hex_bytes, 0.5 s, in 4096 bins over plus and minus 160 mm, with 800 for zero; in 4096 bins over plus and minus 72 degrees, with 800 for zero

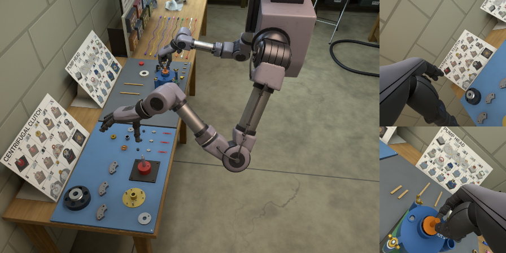R -142 1049 1559, -2 100 0, -99 -2 13, 0, tips 15 37 124, 21 57 125, 5 44 65, -12 42 57, -28 39 52. L -236 806 787, -29 94 -17, 91 21 -36, 96, tips 15 12 123, 26 -105 124, 5 -106 125, -16 -106 122, -40 -102 103. Base. Camera 1213, 0 70 71, 100 0 0

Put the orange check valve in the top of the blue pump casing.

7F97FE8A3800800800FF7800800800800800800800800800800800800800800800800800800800800800000800800800800800800800800800800800800800800800800800800
